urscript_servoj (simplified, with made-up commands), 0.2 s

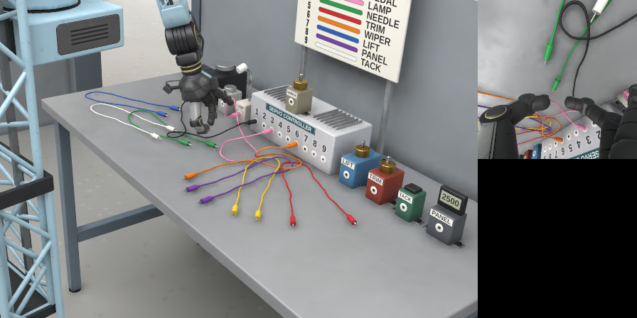R joints -34 71 -17 106 -14 -1 16, 649 127 63, 20 -20 -96, 88 46 8, 24, tips 0 -24 158, 30 125 157, 0 23 160, -30 131 151. Torso joints 805. Camera -595 -1159 866, 65 61 -45, 70 -72 4
servoj([-0.5921, 1.2406, -0.2969, 1.8501, -0.2391, -0.0116, 0.2747])
rq_move(215)
set_thumb([0.000, -0.024, 0.158])
set_index([0.030, 0.125, 0.157])
set_middle([0.000, 0.023, 0.160])
set_ring([-0.030, 0.131, 0.151])
set_torso([0.805])

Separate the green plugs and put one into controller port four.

servoj([-0.5922, 1.2395, -0.2964, 1.8509, -0.2387, -0.0111, 0.2752])
set_ring([-0.030, 0.126, 0.155])
